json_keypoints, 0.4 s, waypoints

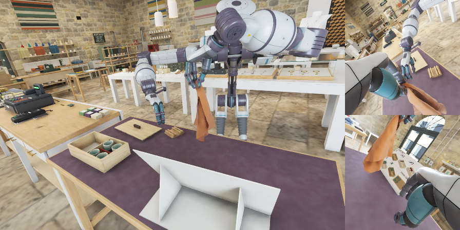R 619 -425 1016, 32 18 -93, 83 42 37, 45, tips 21 25 153, 30 91 155, 6 91 154. L 718 -197 1243, -5 -13 -99, 40 90 -14, 0, tips 21 -52 154, 31 -66 155, 4 -62 155. Base. Camera 1463 -105 1421, -88 -26 -39, -24 97 -11
{"right": {"points": [581.1, -446.6, 1127.2, 592.2, -438.3, 1003.6, 646.5, -410.9, 1027.6], "thumb": [21.4, 25.1, 153.2], "index": [29.6, 90.8, 154.6], "middle": [5.8, 91.0, 154.4]}, "left": {"points": [724.6, -181.1, 1361.6, 722.4, -187.9, 1241.4, 714.3, -206.0, 1244.3], "thumb": [21.2, -52.2, 153.5], "index": [31.2, -66.3, 155.1], "middle": [3.8, -61.9, 155.0]}, "base": [0.0, 0.0, 0.000]}

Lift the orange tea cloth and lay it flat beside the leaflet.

{"right": {"points": [637.2, -451.6, 1159.2, 625.2, -426.9, 1037.5, 683.1, -395.8, 1057.5], "thumb": [21.4, 23.4, 153.2], "index": [29.6, 92.5, 154.6], "middle": [5.8, 92.7, 154.3]}, "left": {"points": [700.4, -193.1, 1361.8, 697.1, -199.5, 1241.6, 685.4, -215.8, 1244.5], "thumb": [24.3, -81.0, 141.2], "index": [29.1, -47.8, 146.7], "middle": [6.4, -51.9, 149.4]}}
